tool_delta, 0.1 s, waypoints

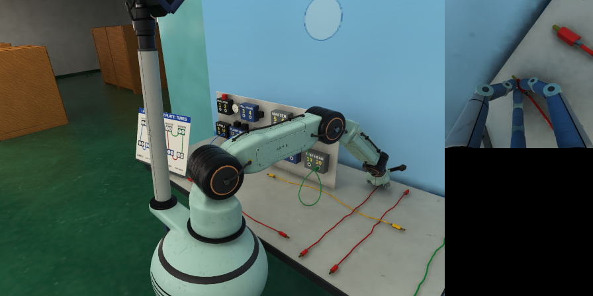R 645 714 1108, 44 70 55, -43 71 -56, 6, tips 0 -12 146, 11 4 145, -10 3 145. Base. Camera 738, -3 41 91, 100 7 0

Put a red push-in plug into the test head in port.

R500492492499499499494t500500500i492499496m508500496 B500500499
